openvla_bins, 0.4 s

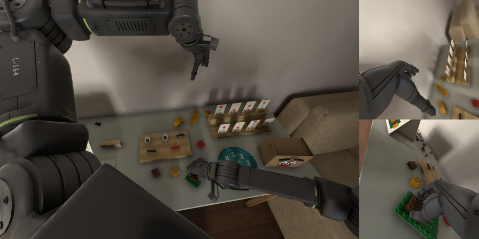R 65 239 596, 0 62 78, -82 -45 36, 26, tips 14 18 104, 20 57 105, 6 57 105, -9 36 47, -18 35 43. L 68 -169 483, 0 64 77, -52 66 -55, 81, tips 13 10 103, 18 -89 104, 3 -90 105, -11 -90 102, -24 -88 86. Base. Head 31 50. Camera 1407, 0 -64 -77

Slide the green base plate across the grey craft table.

128 131 132 128 128 128 35 128 128 128 128 128 128 128 128 128 128 128 128 128 128 128 128 128 128 128 128 128 255 128 128 128 128 128 128 128 128 128 128 128 128 128 128 128 128 128 128 128 128
